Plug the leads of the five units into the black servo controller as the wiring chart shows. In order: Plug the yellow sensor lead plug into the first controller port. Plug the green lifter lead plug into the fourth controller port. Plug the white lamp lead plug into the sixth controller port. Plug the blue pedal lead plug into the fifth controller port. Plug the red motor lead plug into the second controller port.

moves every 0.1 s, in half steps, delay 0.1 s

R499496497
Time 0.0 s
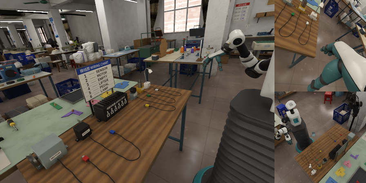C526 R632574473500600500437500577096t515488623i521606624m504606625r487607622l472604602e703580462

R499490497
R499476497e507478499
R497458497e504462495
R497444497e506448492
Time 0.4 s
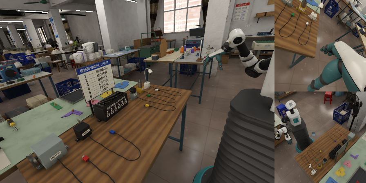C526 R632572473500600500437500577096t515488623i521606624m504606625r487607622l472604602e703579462

R498448495e508448491
R500460496e514456488
R499476497e514472493
Re510488496
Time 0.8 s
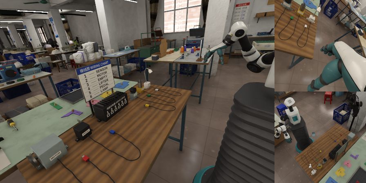C526 R632562473500600500437500577096t515488623i521606624m504606625r487607622l472604602e703569461

hold
hold
hold
R497496497
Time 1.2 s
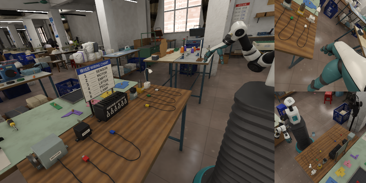C526 R632562473500600500437500577096t515488623i521606624m504606625r487607622l472604602e703568460

B500500501
B503502507
B507505518
B512509531
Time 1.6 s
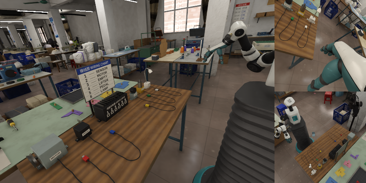C526 R630562473500600500436500577096t515488623i521606624m504606625r487607622l472604602e702568461

B516512543
B521515553
B524518561
B526520568
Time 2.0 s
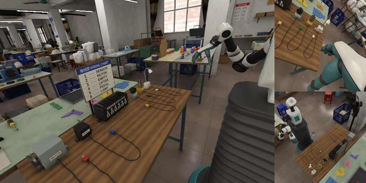C526 R610562472500600500427500569096t515488623i521606624m504606625r487607622l472604602e681569468

B527522574
B528522576
B529523577
B529523577
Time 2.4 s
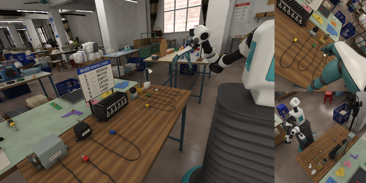C526 R568562462500600500413500549096t515488623i521606624m504606625r487607622l472604602e643569475

B528522574
B525520568
B523517561
B520515552
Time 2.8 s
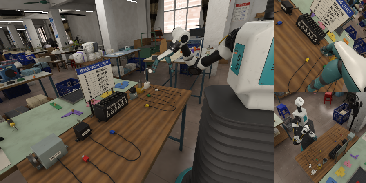C526 R537562446500600500405500531096t515488623i521606624m504606625r487607622l472604602e604568474

B516512543
B511509531
B507505520
hold
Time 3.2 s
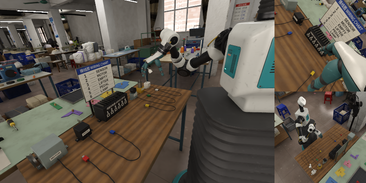C526 R518562433500600500402500519096t515488623i521606624m504606625r487607622l472604602e582568469

hold
B500500500
Rm500498500
Ri498500500m500481499r500489501l500498501
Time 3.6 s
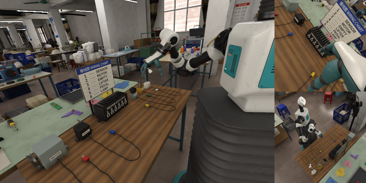C526 R517562432500600500401500517096t515488623i521606624m504606625r487607622l472604602e579568469

Ri496500500m500456485r500458494l502476507
Ri495500500m502446462r502437467l506446496
Rm502461457r503452448l507440467
Ri498500500m502484471l504464455
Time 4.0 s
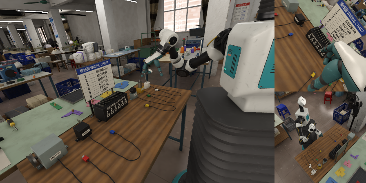C526 R516562431500600500401500517075t515488623i516605624m505551597r489548600l476560604e579568468

Rl501491467
Rm500499494l500501488
Rm500500495r500500495l501500495
Rl501501496
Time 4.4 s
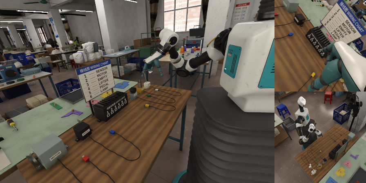C526 R517562431500600500401500517071t515488623i515606624m506543576r490540570l478538563e579568468

R500498494r500500498l501500498
R498498490497498501500r500500499l500501499
R495498485492498503500
R493498480490496504500
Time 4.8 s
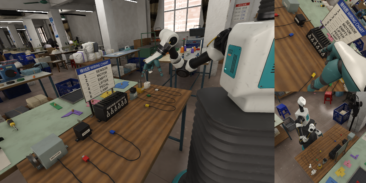C526 R516562430500600499401500516072t515488623i515606624m506543574r490540566l479539560e579569468

R493500475487496505500
R492500468484496506500
R491500464480496507500
R492498457475494507500
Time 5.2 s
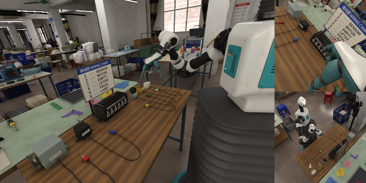C526 R515563425496599489401498514072t515488623i515606624m506543574r490540566l479539560e580570468

R491496455471494507500
R491492450467494510500
R492490447464494509500
R494486443459494509500
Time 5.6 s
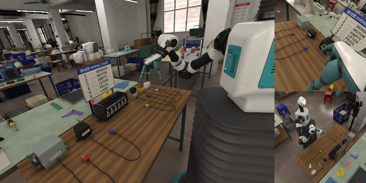C526 R513562416492595470401495511072t515488623i515606624m506543574r490540566l479539560e582572467

R494480441456496507500
R496474442449496507500
R498468443446498505500
R498460447441500506500
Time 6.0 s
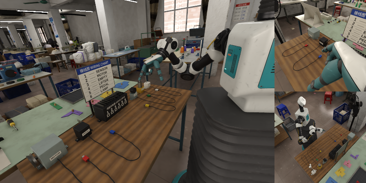C526 R512558404489580442401494509072t515488623i515606624m506543574r490540566l479539560e586575466

R499454452438502504500
R497448460433502500500
R496442468429504498500
R495436481425506497500
